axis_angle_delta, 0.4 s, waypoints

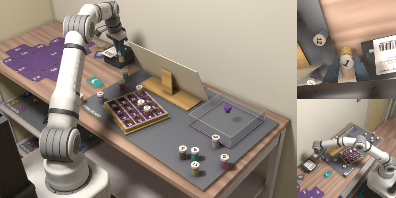R 659 349 125, 14 -2 -99, 16 99 0, 28. Base. Camera -397 -885 996, 57 58 -58, 68 -73 -5

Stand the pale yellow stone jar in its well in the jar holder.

position: -9.3 -1.5 0.6; rotation: 0.81 -0.34 0.48 0.2; gripper: 2.4
base: 0.0 0.0 0.0
